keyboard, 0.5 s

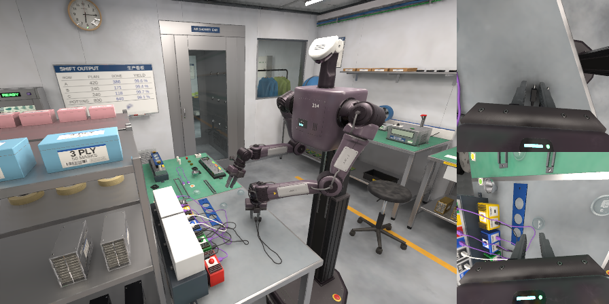R -7 655 1127, -42 89 -16, 71 43 56, 26. L 132 774 998, 0 97 24, 100 0 -1, 26. Base. Camera 790, -1 36 93, 100 2 0

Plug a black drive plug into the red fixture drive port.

L> d2 f1 s21
